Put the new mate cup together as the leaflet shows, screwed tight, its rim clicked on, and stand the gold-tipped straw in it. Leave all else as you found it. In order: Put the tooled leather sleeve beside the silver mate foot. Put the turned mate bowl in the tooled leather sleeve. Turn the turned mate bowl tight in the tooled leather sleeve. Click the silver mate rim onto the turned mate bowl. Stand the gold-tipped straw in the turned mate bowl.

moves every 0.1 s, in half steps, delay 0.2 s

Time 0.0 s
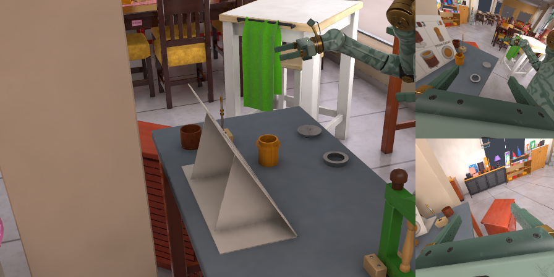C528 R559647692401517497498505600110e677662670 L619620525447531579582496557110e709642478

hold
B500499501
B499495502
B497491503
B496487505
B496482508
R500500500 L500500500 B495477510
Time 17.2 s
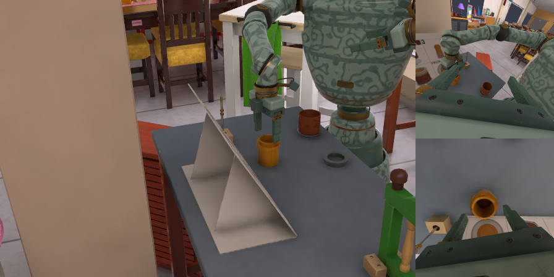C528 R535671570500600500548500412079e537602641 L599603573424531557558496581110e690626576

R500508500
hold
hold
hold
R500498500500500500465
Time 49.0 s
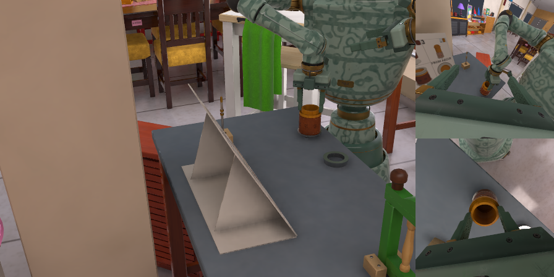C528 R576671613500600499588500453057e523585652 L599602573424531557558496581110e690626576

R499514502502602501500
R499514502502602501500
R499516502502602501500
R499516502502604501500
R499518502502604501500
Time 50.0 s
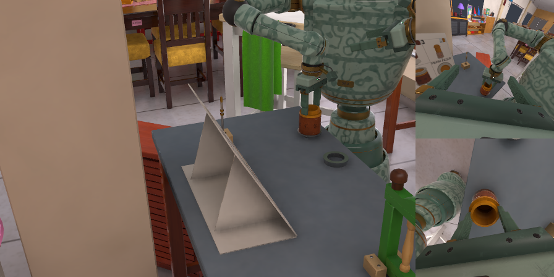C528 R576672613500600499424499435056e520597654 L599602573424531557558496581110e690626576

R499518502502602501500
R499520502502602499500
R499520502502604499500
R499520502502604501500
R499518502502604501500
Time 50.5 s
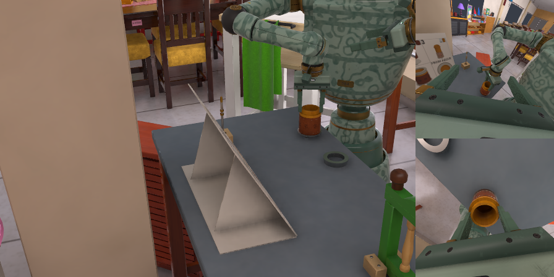C528 R576672613500600499404500527056e519604656 L599602573424531557558496581110e690626576

R499520502502604499500
R499520502502604499500
R499520502502596499500
R499520502502578499500
R501520502502560499500
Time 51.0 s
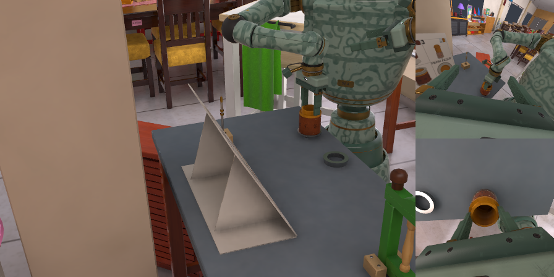C528 R576672613500600499468501595056e518612657 L599602573424531557558496581110e690626576

R501520502502552499500
R499520502502552499500
R499520502502552499500
R501520502502548499500
R501518502502536499500
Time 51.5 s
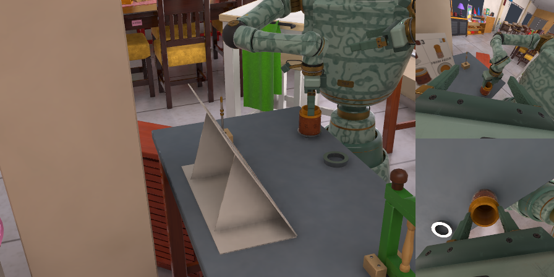C528 R576672613500600499521501598056e519617658 L599602573424531557558496581110e690626576

R499520502502526499500
R500500500500498500500
hold
hold
hold
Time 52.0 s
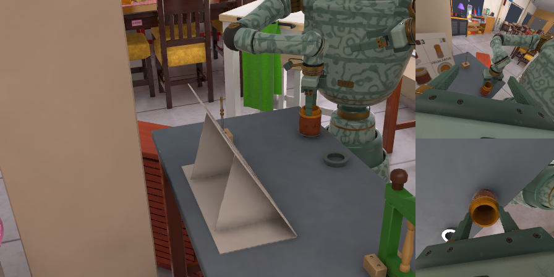C528 R576672613500600499537501593056e519619659 L599603573424531557558496581110e690626576

R500500500
R500500500500500500524
hold
hold
hold
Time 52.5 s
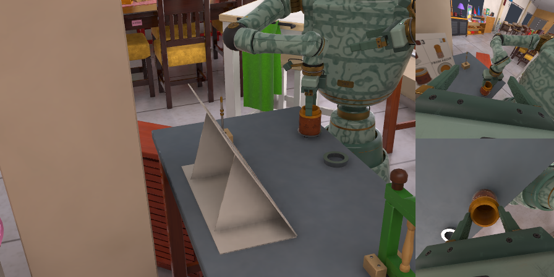C528 R576672613500600499537501593074e520619659 L599602573424531557558496581110e690626576

R500496500
R500472500500498500500
R501448498498494499500
R505452483493472502500
R507470465488446507520
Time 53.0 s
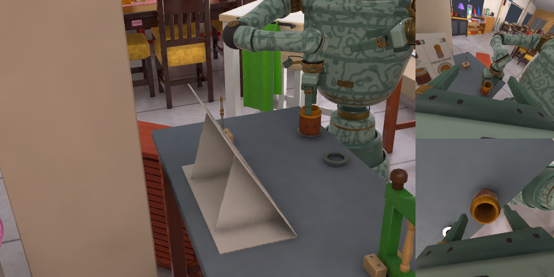C528 R576668613500600498536502593080e519618658 L599603573424531557558496581110e690626576

R511486451482426512500
R513496443478414515500
R515502444477412519500
R517508444476412523500
R517514444477412525500
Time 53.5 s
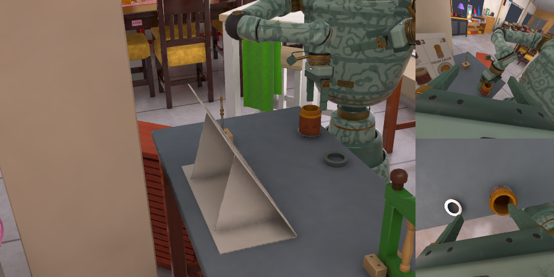C528 R579662601495598482475516595100e522608653 L599603573424531557558496581110e690626576

R519518445476414529500
R520524447473418532500
R522528448473420532500
R519534451477432531500
R515536456481448526500
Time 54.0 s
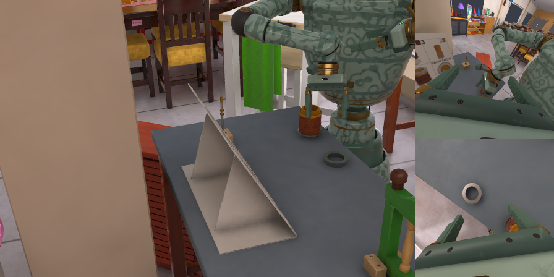C528 R584667586493590456410514542100e527605648 L599603573424531557558496581110e690626576

R511530468487466517500
R505522483492482508500
R502514492
R499508496
R501504496500500500500
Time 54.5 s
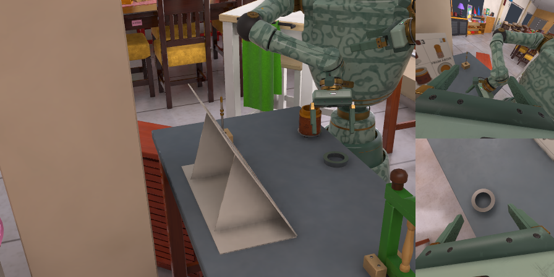C528 R587675577496583444400500507100e531608646 L599603573424531557558496581110e690626576

hold
hold
hold
R503518480498500499500
R505538458
R504550453
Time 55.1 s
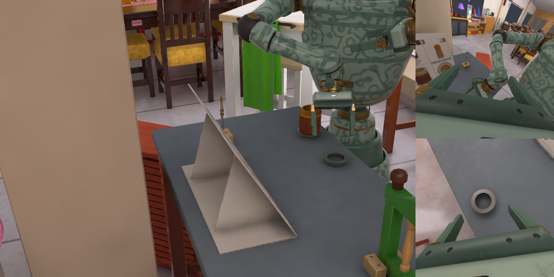C528 R587676576496582444400500506100e531609646 L599603573424531557558496581110e690626576

R500550461
R499540473
R498526483
R500514492
R499506496
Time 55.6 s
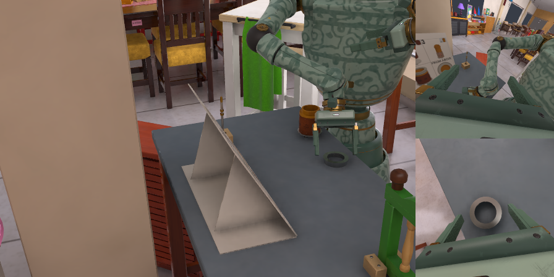C528 R587688566496582443400500506100e539618643 L599603573424531557558496581110e690626576

R499502498
hold
hold
R502498501498500499460
R502500501498500499460
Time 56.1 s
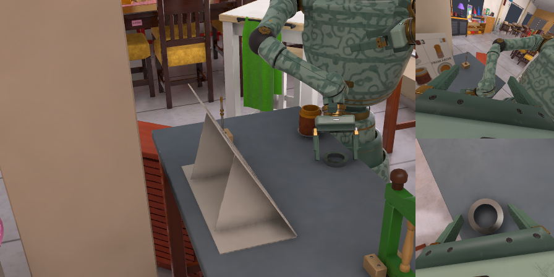C528 R587690564496582443400500506100e540620643 L599603573424531557558496581110e690626576

R499500502500500500468
hold
hold
hold
R499474504
R497446510e482458497
